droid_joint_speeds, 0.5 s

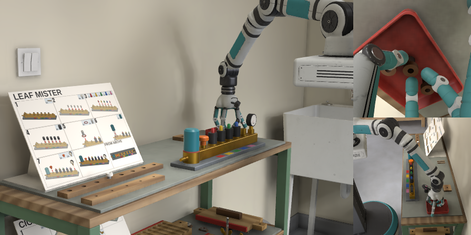R joints 39 71 64 0 44 -28, 575 -412 47, 0 0 -100, 98 -19 0, 27, tips 0 -22 146, 94 -31 142, 12 17 146, -13 18 146, -98 -32 141. Torso joints 859. Camera -163 1670 441, 42 -89 -16, -90 -43 1

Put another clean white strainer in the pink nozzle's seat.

[-0.12, -0.27, 0.35, 0.00, -0.09, 0.12, 0.80, 0.000, 0.000, 0.000, 0.023, -0.007, -0.016, 0.000, 0.000, 0.000, 0.001, -0.002, 0.002, -0.009, -0.001, -0.007, 0.000]
